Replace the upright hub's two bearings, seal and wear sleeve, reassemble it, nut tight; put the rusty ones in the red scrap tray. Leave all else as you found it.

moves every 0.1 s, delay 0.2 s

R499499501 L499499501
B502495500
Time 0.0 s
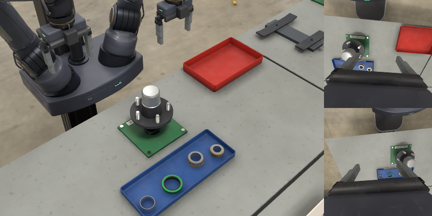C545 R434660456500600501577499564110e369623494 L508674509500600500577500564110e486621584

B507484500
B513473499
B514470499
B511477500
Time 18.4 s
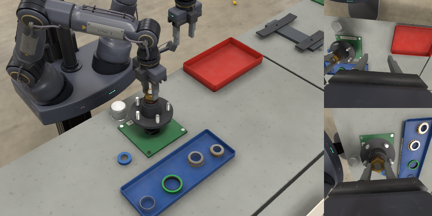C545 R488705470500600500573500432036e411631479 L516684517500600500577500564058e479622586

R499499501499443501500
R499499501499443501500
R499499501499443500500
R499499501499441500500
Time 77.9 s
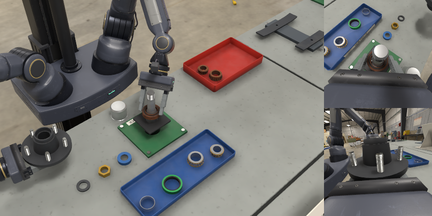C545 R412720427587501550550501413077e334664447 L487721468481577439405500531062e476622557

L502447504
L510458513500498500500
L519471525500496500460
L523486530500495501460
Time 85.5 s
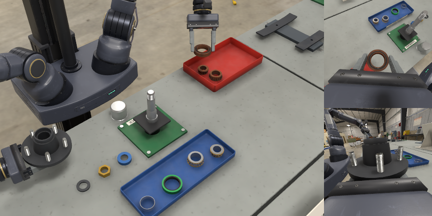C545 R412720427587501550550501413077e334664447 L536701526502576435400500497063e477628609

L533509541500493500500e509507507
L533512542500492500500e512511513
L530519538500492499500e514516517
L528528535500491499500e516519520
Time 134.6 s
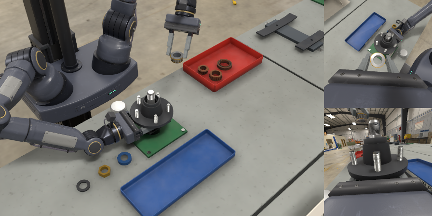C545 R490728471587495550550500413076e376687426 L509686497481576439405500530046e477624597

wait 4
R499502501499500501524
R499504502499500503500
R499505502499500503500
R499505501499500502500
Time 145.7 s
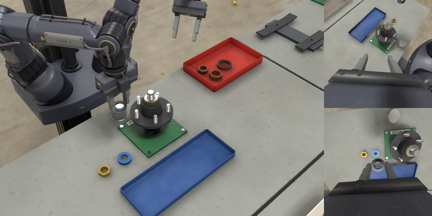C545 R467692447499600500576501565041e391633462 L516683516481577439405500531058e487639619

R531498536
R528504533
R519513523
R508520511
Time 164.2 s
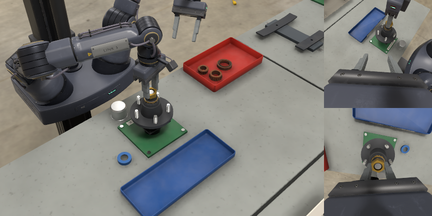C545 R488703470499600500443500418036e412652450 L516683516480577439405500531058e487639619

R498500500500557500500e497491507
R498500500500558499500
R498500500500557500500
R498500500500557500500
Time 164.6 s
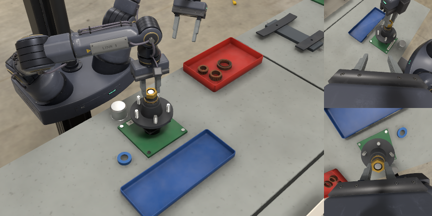C545 R488703470499600500404499473036e412649453 L516683516480577439405500531058e487639619

R498500500500557499500e498491509
R498500500500557499500
R498500500500557499500
R498500500500557500500
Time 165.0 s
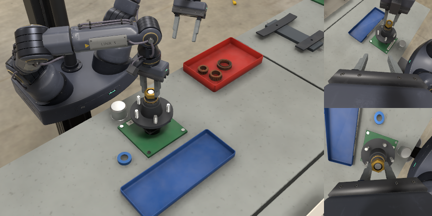C545 R488703470499600501417499556036e410644457 L516683516480577439405500531058e487639619

R498500500499558500500
R498500500499557500500e500492509
R498500500500557500500
R498500500499556500500
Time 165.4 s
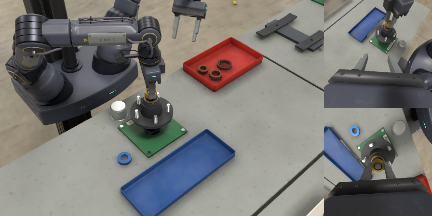C545 R488703470499600500490499600036e410640462 L516683516480577439405500531058e487639619

R498500500499557500500
R498500500499558500500
R498500500499556500500
R498500500499558500500e500495510
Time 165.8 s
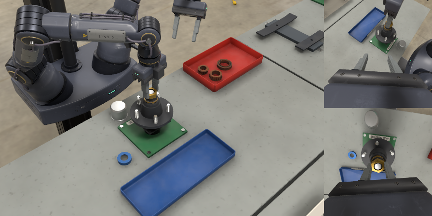C545 R488703470499600501569500572036e410636467 L516683516480577439405500531058e487639619

R498500500499558500500
R498500500499556500500
R498500500499556500500
R498500500499557500500
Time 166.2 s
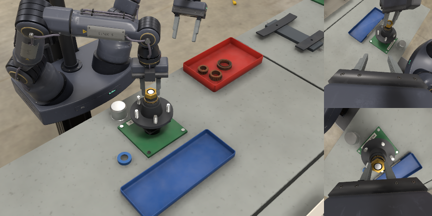C545 R488703470499600500600501492036e410634472 L516683516480577439405500531058e487639619

R498500500499557500500
R498500500499552500512
R498500500500533500500
R498500500499512500500
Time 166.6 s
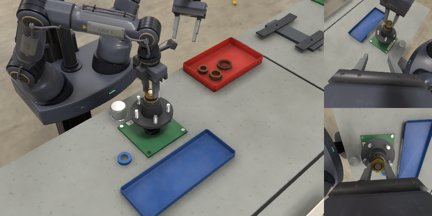C545 R488703470499600501560501420036e411631478 L516683516480577439405500531058e487639619

R498500500499502500500
hold
hold
R499499500500496500500
R498499500500476500500e499503491
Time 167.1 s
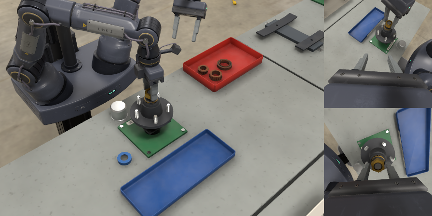C545 R488704470499600500542500409048e411630480 L516683516480577439405500531058e487639619

R498500500500454500500
R499500499500444500500
R499499500500444500500
R499499500500443500500
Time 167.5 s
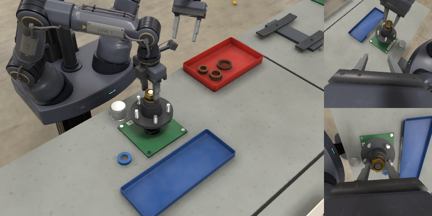C545 R488704470499600500572500431048e411631477 L516683516480577439405500531058e487639619

R498499501500442500500
R498499500500443501500e500508485
R498499500500443501500
R499500500500443500500
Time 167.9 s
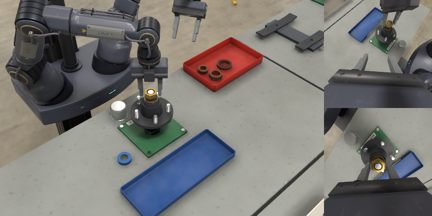C545 R488704470500600500599500510048e410633472 L516683516480577439405500531058e487639619

R499500500500443500500
R499499500500443500500
R499499500500442500500
R498499500500444500500e501510487
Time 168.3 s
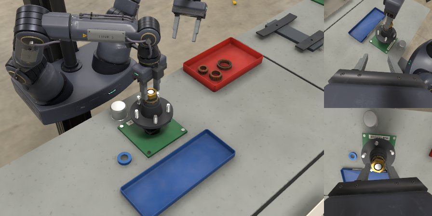C545 R488704470499600500557500582048e410636467 L516683516480577439405500531058e487639619

R498500500500444500500
R498500500500442500500
R499499501499443500500
R499499500499443500500e503512488
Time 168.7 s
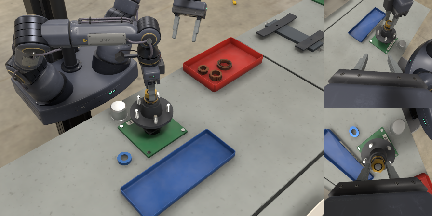C545 R488704470500600500472500596048e410640461 L516683516480577439405500531058e487639619

R499499500500444501500
R499500500500443501500
R498500501500443500500
R498499501500443500500
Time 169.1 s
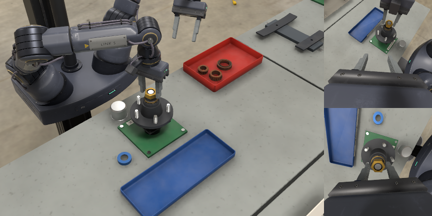C545 R488703470499600500409499541048e411645456 L516683516481577439405500531058e487639619

R499499500500444500500e503513489
R499499500500443500500
R498500499500447500460
R498499500500467500460
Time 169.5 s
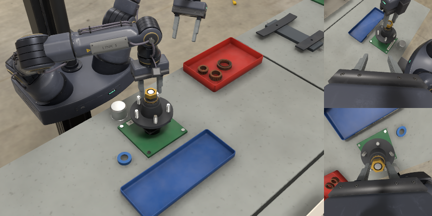C545 R488703470499600500410499457048e412650452 L516683516481577439405500531058e487639619

R499499501500488500460
hold
hold
R498500500500501499464
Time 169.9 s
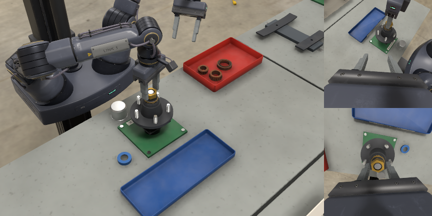C545 R488703470499600500443500418048e412652450 L516683516480577439405500531058e487639619

hold
R498500500500500500500
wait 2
R498500500500524500500
R498500500500548500500e498493505
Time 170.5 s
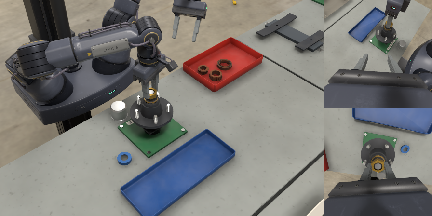C545 R488703470499600500443500418036e412652450 L516683516480577439405500531058e487639619

R498500500500557500500
R498500500500558499500
R498500500500557499500
R498500500500558499500e498491509
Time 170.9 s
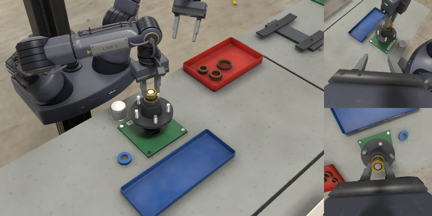C545 R488703470499600500407499462036e412649453 L516683516480577439405500531058e487639619

R498500500500557499500
R498500500500557499500
R498500500500558499500
R498500500500557499500
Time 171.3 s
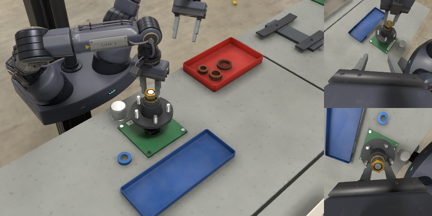C545 R488703470499600500411499546036e411645457 L516683516480577439405500531058e487639619

R498500500500557499500e499491509
R498500500499558499500
R498500500499557499500
R498500500499558499500
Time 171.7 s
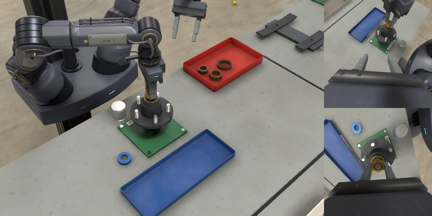C545 R488704470499600501479499598036e410640462 L516683516480577439405500531058e487639619

R498500500499558499500
R498500500499557500500e500494510
R498500500499557500500
R498500500499557500500
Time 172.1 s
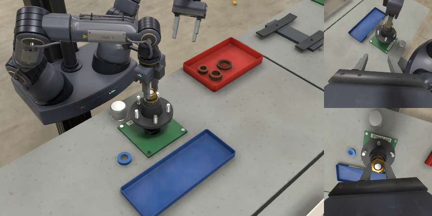C545 R488704470499600501561500579036e410636467 L516683516480577439405500531058e487639619

R498500500499557500500
R498500500499557500500
R498500500499557500500
R498500500499558500500e502496511
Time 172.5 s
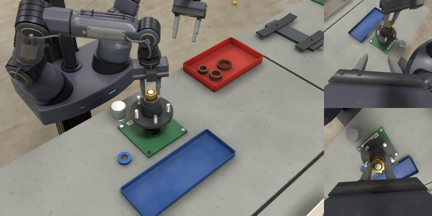C545 R488704470499600501600500503036e410633472 L516683516480577439405500531058e487639619

R498500500499558500500
R498500500499553500512
R498500500499533500500
R498500500500511500500
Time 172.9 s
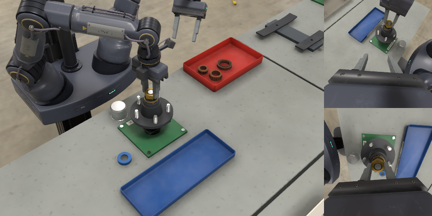C545 R488704470500600500567501426036e411631477 L516683516480577439405500531058e487639619

hold
R499499500499496500500
R499499500499475500500
R499499500500454500500
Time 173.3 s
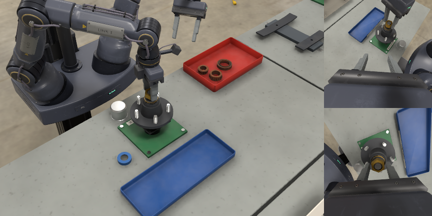C545 R488704470500600501542501409048e411631479 L516683516480577439405500531058e487639619

R498500499500444500500
R498500500500443500500e498506485
R499499501500444500500
R499499500500442500500
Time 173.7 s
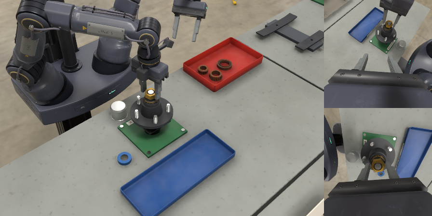C545 R488704470500600500586500448048e410632476 L516683516480577439405500531058e487639619

R499499500500443500500
R498499500500444500500
R498499500500443500500e500508486
R498500500500443501500
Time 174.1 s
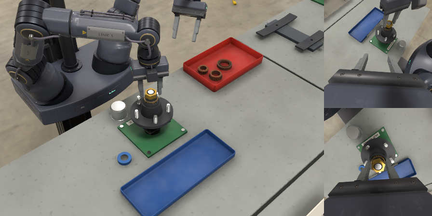C545 R488704470500600500595500532048e410634471 L516683516480577439405500531058e487639619

R499500500500443500500
R499499501500443500500
R498499501499443500500
R499499500499443500500e501511487
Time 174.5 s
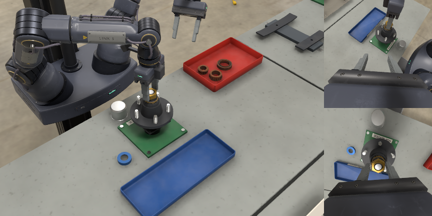C545 R488704470500600500537500593048e410638465 L516683516480577439405500531058e487639619

R499499500500442500500
R499500499500443501500
R498500500500443500500
R498499501500443500500
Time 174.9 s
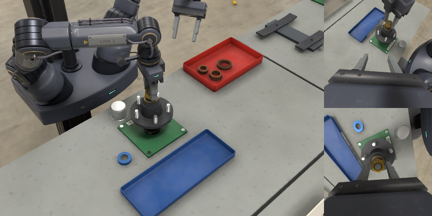C545 R488704470500600500452500588048e410642460 L516683516480577439405500531058e487639619

R498499500500442500500e503512488
R499500500500443500500
R499500500500444500500
R498499501499444500500
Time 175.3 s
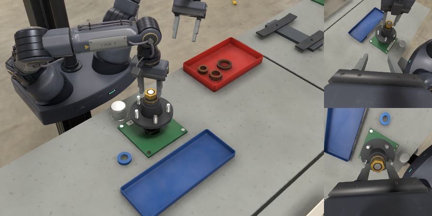C545 R487704470499600500402499519048e411646455 L516683516481577439405500531058e487639619

R499499500499443500500e504513491
R499500500500446500460
R499500500500467500460
R498499500500490500460
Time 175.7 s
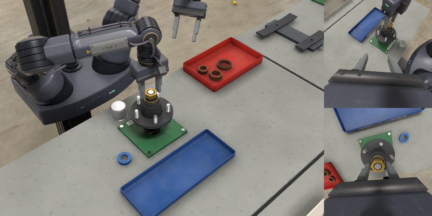C545 R488704470499600500421499438048e412651451 L516683516480577439405500531058e487639619

hold
R499499500500500500462
hold
hold
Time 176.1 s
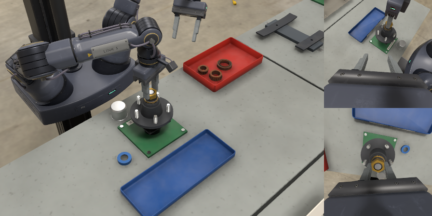C545 R488704470499600500443500418036e412653450 L516683516480577439405500531058e487639619

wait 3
R498499500500524500500
R498499500500549500500
R498499500500557500500e498490507
R498499500500557499500
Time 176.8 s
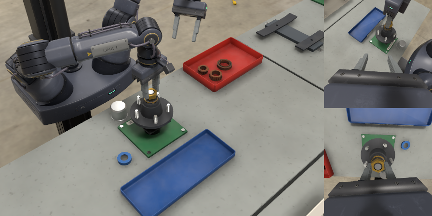C545 R488704470499600500424500435036e412652451 L516683516480577439405500531058e487639619

R498499500500557499500
R498499500500557499500
R498499500500556499500e498491509
R498499500500557499500
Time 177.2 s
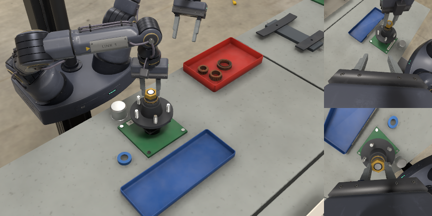C545 R488704470499600500401499516036e411647455 L516683516480577439405500531058e487638619

R498499500500558499500
R498499500500557499500
R498499500500558499500
R498499500499557499500e499492509
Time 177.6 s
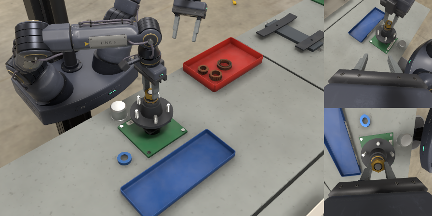C545 R488704470499600500449499586036e410642459 L516683516480577439405500531058e487639619

R498499500499558500500
R498499500500557500500
R498499500499556499500
R498499500499557500500
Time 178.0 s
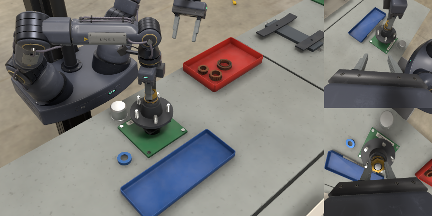C545 R488704470499600501533500594036e410639464 L516683516480577439405500531058e487639619

R498499500500556500500
R498499500499557500500
R498500500499557500500e501495510
R498500500499557500500
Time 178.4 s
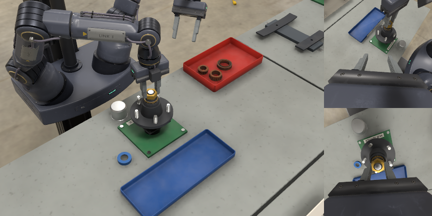C545 R488704470499600500593501536036e410635470 L516683516480577439405500531058e487639619

R498500500499557500500
R498500500499557500500
R498500500499557500500
R498500500499554500512
